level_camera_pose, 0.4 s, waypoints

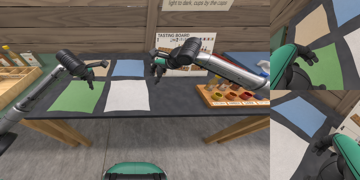R 102 306 375, -17 98 1, -12 -4 99, 53, tips 15 13 124, 24 81 125, 6 81 126, -10 40 66, -21 39 59. L -240 342 371, -9 100 1, 29 4 -96, 52, tips 15 -14 124, 23 -81 125, 6 -81 125, -10 -40 66, -21 -39 60. Base. Head 0 38. Camera 450, 0 73 68, 100 0 0
R525576344483598501488496599053t500500500i500500500m500500500r500500500l500500500 L440586343491600501529504404052t500500500i500500500m500500500r500500500l500500500 B500500500 E500500

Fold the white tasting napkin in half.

R519587346474596503489494599053l500500499 L452588345485599502515505401054t500502500i500499500m501500500
